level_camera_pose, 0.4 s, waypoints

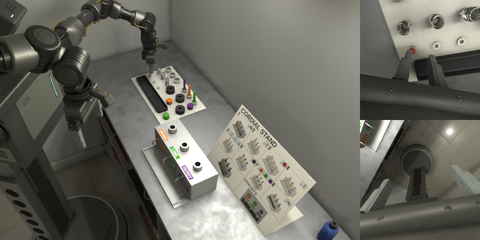R -248 660 608, 0 100 0, -21 0 -98, 110. L -158 1101 1452, 0 100 0, 6 0 -100, 28. Base. Camera 1171, 0 72 69, 100 0 0
R438665402500600500479500402110 L461775613500600500506500400028 B500500500

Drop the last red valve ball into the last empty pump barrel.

L458776616500600500508500400028
